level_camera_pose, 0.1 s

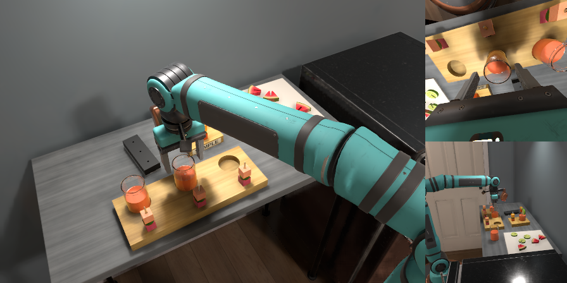R -101 635 579, 0 100 0, -88 0 -48, 78. Base. Camera 1625, -3 70 71, 100 5 0
R475659395500600500412500452078 B500500500

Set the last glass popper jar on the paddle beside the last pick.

R484651398
